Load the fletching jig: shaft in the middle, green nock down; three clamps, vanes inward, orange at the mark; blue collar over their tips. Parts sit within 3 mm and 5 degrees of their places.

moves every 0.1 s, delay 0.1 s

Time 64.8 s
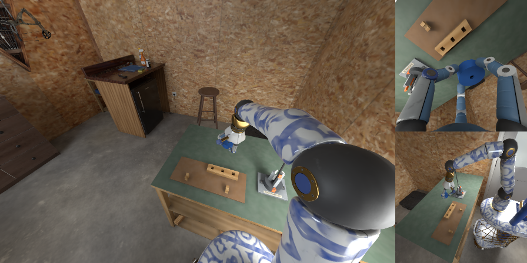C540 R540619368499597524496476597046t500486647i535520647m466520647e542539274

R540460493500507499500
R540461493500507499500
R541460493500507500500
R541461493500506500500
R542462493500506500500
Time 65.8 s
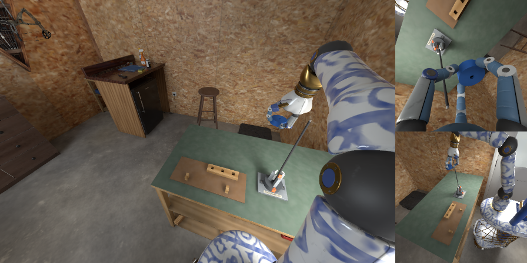C540 R584577360504597524519475595046t500486647i535520647m466520647e550539273

R543465493500507499500
R538471493500506500500
R532480494500504500500
R521490497500503500500
R511498499
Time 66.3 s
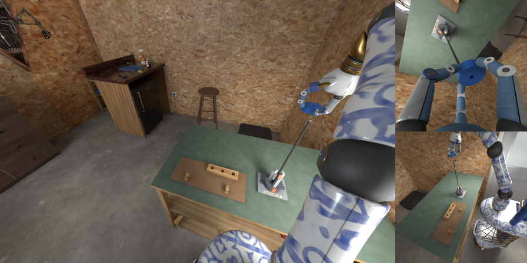C540 R604561356507597524529475592046t500486647i535520647m466520647e562546285

hold
hold
hold
R500503500
R500507499
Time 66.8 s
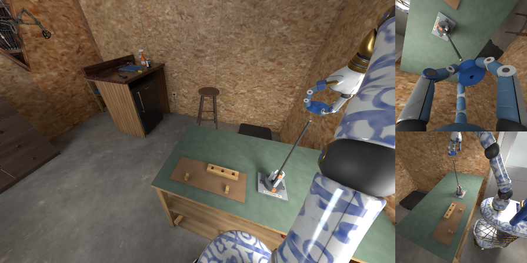C540 R607561356507597524530475592046t500486647i535520647m466520647e564547287

R500512498
R500516497
R499519497501500499500
R499521497
R499519497
